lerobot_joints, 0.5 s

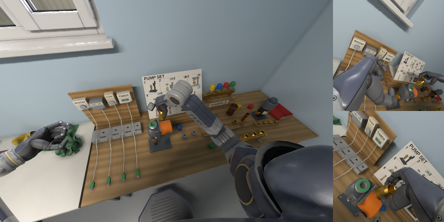R joints 28 48 -54 110 30 -99 28, 488 -92 334, 0 0 -100, 96 27 0, 29, tips 15 24 124, 23 68 126, 5 67 125, -10 43 56, -22 42 51. L joints 91 31 -49 101 99 -88 20, 414 290 399, 8 -95 -30, -100 -9 0, 30, tips 16 -16 107, 16 -78 107, 6 -44 74, -10 -40 66, -22 -39 59. Torso joints 779. Base. Head -14 49. Camera 109 -18 788, 64 -16 -75, -25 -97 0
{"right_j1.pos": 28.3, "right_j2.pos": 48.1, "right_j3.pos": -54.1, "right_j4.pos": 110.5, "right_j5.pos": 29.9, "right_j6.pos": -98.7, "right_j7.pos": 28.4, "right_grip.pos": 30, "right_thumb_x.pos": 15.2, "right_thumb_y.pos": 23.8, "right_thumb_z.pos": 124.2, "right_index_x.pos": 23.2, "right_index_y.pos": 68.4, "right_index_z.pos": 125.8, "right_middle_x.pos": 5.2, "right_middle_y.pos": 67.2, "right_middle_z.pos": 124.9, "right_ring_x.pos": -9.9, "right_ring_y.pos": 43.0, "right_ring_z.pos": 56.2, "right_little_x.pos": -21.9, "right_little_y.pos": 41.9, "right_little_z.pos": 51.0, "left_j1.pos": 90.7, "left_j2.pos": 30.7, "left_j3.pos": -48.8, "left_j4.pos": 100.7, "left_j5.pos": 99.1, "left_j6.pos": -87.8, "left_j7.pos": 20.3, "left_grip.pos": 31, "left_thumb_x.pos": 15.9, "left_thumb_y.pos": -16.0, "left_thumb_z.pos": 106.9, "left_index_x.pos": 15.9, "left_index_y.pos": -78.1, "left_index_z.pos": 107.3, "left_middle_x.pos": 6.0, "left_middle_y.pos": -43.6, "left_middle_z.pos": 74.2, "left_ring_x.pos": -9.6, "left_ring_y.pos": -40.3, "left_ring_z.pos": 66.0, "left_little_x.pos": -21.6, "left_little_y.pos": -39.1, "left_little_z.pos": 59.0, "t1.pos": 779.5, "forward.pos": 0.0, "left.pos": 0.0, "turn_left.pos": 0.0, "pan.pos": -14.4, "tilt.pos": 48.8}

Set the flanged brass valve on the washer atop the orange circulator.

{"right_j1.pos": 24.4, "right_j2.pos": 49.2, "right_j3.pos": -54.4, "right_j4.pos": 109.1, "right_j5.pos": 29.1, "right_j6.pos": -98.1, "right_j7.pos": 30.5, "right_grip.pos": 15, "right_thumb_x.pos": 18.3, "right_thumb_y.pos": 58.8, "right_thumb_z.pos": 111.3, "right_index_x.pos": 20.5, "right_index_y.pos": 46.8, "right_index_z.pos": 118.6, "right_middle_x.pos": 5.4, "right_middle_y.pos": 52.1, "right_middle_z.pos": 118.8, "right_ring_x.pos": -10.1, "right_ring_y.pos": 42.4, "right_ring_z.pos": 56.0, "right_little_x.pos": -21.1, "right_little_y.pos": 41.1, "right_little_z.pos": 51.7, "left_j1.pos": 90.7, "left_j2.pos": 30.8, "left_j3.pos": -48.7, "left_j4.pos": 100.8, "left_j5.pos": 99.2, "left_j6.pos": -87.8, "left_j7.pos": 20.4, "left_grip.pos": 31, "left_thumb_x.pos": 15.9, "left_thumb_y.pos": -15.8, "left_thumb_z.pos": 107.0, "left_index_x.pos": 15.8, "left_index_y.pos": -78.2, "left_index_z.pos": 107.2, "left_middle_x.pos": 6.0, "left_middle_y.pos": -43.7, "left_middle_z.pos": 74.3, "left_ring_x.pos": -9.6, "left_ring_y.pos": -40.3, "left_ring_z.pos": 66.1, "left_little_x.pos": -21.3, "left_little_y.pos": -39.2, "left_little_z.pos": 58.6, "t1.pos": 779.0, "forward.pos": 0.0, "left.pos": 0.0, "turn_left.pos": 0.0, "pan.pos": -14.3, "tilt.pos": 48.8}
